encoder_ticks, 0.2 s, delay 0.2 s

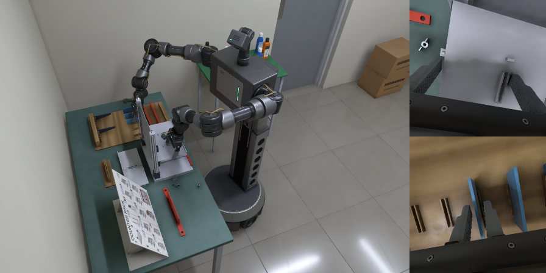R joints 84 62 -122 95 -38 -20 -46, 517 -497 894, 33 -8 -94, -26 -97 -1, 20. L joints 97 1 -111 97 -61 -11 -9, 520 -21 1020, 25 -15 -96, -26 -96 8, 110. Torso joints 861. Base. Camera 1158 1082 2428, -44 -55 -72, -80 60 3
3003,2748,658,3127,1612,1822,1526,20,3149,2059,784,3153,1350,1920,1943,110,861,0,0,2048

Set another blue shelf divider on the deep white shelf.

3004,2749,658,3127,1611,1822,1526,0,3149,2059,784,3153,1350,1920,1943,110,861,0,0,2048
